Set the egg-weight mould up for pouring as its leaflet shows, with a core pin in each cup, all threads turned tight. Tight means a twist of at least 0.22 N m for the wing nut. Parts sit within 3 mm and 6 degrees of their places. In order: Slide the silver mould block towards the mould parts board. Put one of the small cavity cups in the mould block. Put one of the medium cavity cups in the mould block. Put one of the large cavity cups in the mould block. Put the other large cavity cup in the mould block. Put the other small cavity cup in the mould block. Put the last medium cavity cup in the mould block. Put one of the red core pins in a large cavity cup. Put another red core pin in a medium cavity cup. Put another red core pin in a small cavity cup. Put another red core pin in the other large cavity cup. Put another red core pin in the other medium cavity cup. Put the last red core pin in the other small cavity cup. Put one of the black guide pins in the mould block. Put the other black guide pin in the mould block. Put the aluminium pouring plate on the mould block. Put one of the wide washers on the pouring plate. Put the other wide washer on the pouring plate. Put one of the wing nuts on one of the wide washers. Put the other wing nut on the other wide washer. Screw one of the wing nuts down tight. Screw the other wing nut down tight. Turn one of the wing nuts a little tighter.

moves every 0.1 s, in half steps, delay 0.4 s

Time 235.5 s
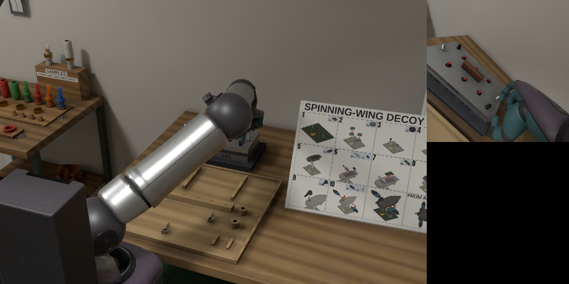C530 R521712625503600501528498596020t517523607i517571608m506544573r490541562l479539556e505631514

R446526343502582501500e402444489
R446528343500582500500r500499501e425460487
R446528346500580500500e442470485
R446528349500578500500e455478489
R448528356500574497500e467486493
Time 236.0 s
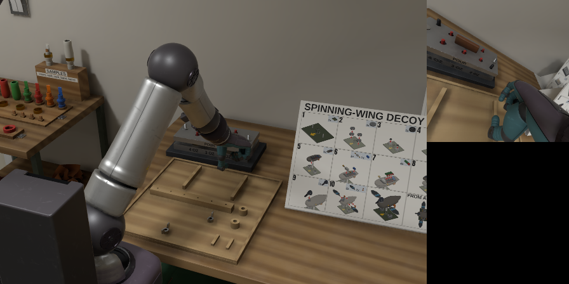C530 R510718595503600501572497569019t517523607i517571608m506543574r490541565l479538559e477605511

R458532379498566499500
R466536409498554499500
R479528447498536499500
R489518473
hold
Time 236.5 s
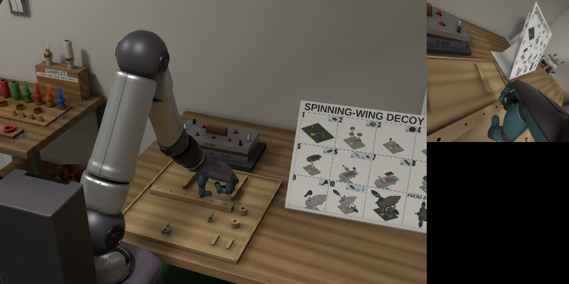C530 R500723565503600502597497522019t517523607i517571608m506543574r490540566l479538559e464598508

hold
hold
R498500499
R498502499t501505500i501494500
R498516499500498503500
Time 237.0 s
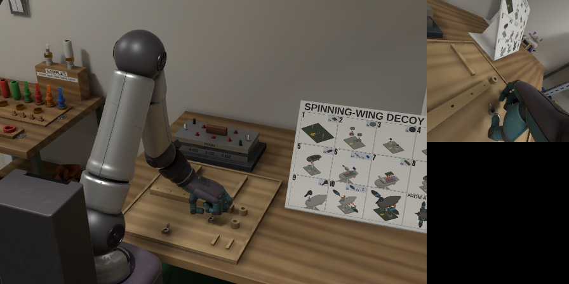C530 R496728554504600500600496498019t517523607i517571608m506543574r490540566l479538559e463599511

R501530498500496503500i501495500
R501538498i500495500
R501538498t500501500i500495500
R500526497500498500500t500502500i500495500
R500514497t500504500i501494500
Rt500504500i501494500
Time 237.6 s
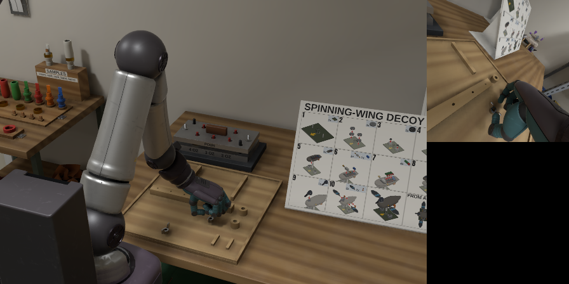C530 R496730554503600500600497498012t517527607i518565608m506543574r490540566l479538559e464600512

Rt500504500i501495500
Rt500500499i500499499
Rt500503498i500497498m500500498r500500498l500501499
Rt501505497i501495496m500500497r500500497l501500497
Ri501495497m500500497r500500497l501501497
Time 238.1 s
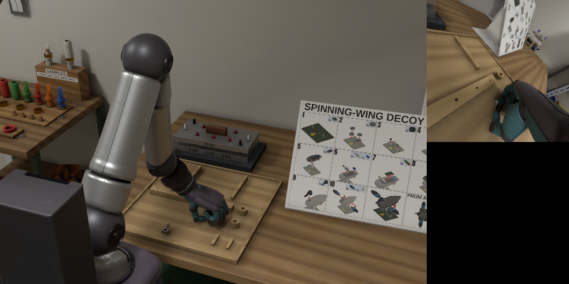C530 R496734554503600500600497500005t517531607i519558608m506543574r490540566l479538559e466603516

Rm500500497r500500497
Rt500503498m500500497r500500497l501501498
hold
R500498500m500500497r500500497l500500498
R500478510
